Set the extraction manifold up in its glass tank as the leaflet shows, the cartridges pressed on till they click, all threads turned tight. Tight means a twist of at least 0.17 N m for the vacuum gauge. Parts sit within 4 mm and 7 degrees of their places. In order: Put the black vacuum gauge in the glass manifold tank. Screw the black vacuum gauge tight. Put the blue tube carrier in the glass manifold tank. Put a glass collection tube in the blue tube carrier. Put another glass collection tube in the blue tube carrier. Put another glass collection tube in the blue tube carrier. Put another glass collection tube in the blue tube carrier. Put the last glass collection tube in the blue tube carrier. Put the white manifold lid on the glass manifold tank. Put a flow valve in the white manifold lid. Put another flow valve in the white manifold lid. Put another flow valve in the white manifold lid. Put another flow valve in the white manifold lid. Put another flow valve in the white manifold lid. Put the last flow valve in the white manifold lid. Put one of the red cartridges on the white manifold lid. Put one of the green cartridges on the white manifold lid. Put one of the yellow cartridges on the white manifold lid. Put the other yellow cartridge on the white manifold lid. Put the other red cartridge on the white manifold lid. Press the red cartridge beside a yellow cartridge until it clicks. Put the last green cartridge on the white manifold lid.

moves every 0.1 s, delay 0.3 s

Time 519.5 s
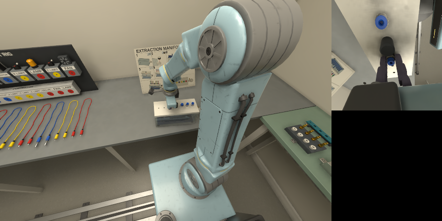C552 R505622356500600499512499401017e528518296 E485552

hold
hold
R500494500
R500485501
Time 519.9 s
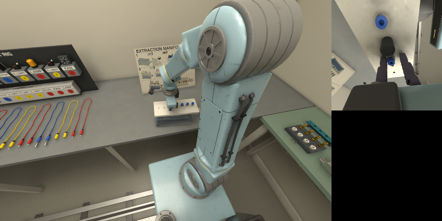C552 R505622356500600499512499401026e528518296 E485552

R503474502
R508466503
R517471504
R529486507500499500500
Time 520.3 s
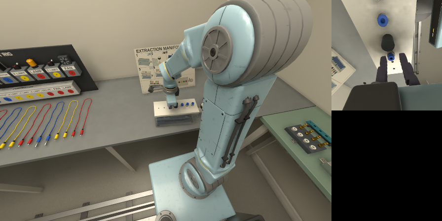C552 R505617356500600499512499401026e529518294 E485552

R538501509
R545507511500499500500
R549510511500499500500
R550511511500499500500
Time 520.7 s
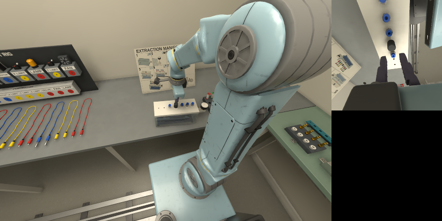C552 R515608359500600499513499401026e533517289 E485552

R550511512500498500500
R549510512
R550511512
R550510512501499499500
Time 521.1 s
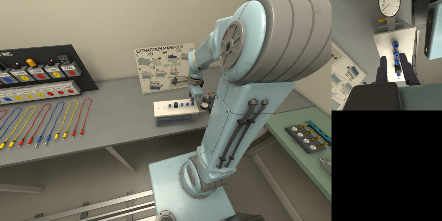C552 R537612364500600499514499401026e535517293 E485552

R549510512
R550510512500499500500
R550511512
R550511512500499500500
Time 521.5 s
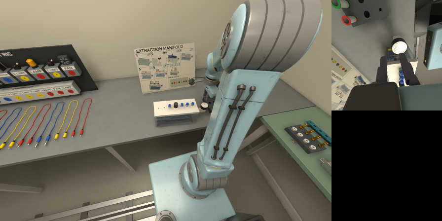C552 R559616369500600500517500401026e538519302 E485552

R549511511
R548512511501499499500
R548515512501498499500
R548519512
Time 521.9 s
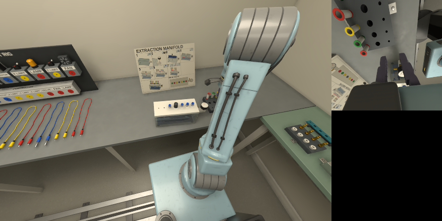C552 R581621374499600499518499402026e545524314 E485552

R542524510500499500500
R533530508
R521531505
R509527503
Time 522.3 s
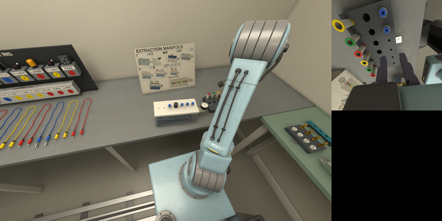C552 R602629379500600500520500402026e555531325 E485552

R502520501
R500514500
R500508499
hold
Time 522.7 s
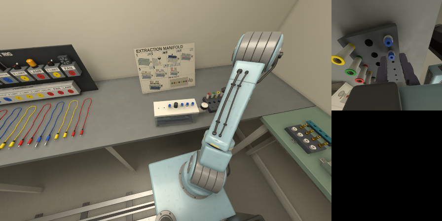C552 R610641381500600500521500402026e564539334 E485552

hold
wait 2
R500500499500500500488
hold
hold
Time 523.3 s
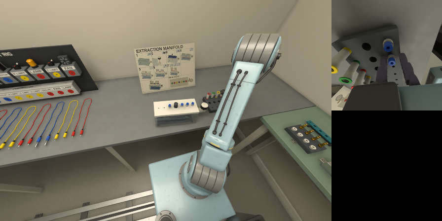C552 R610644381500600500521500402026e565541336 E485552

hold
R500500500500500500494
hold
R500498500
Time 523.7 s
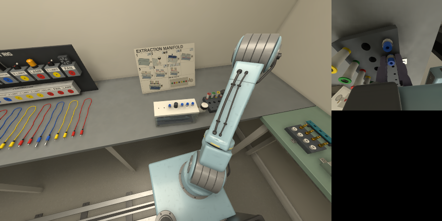C552 R610644381500600500521500402018e565541335 E485552

R500490500
R500479500
R497465499
R493456498
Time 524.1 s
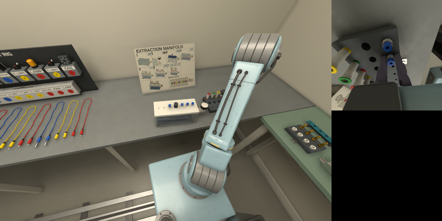C552 R610644381500600500521500402017e565541335 E485552

R484455496
R475459494
R464465492500501500500
R457473490
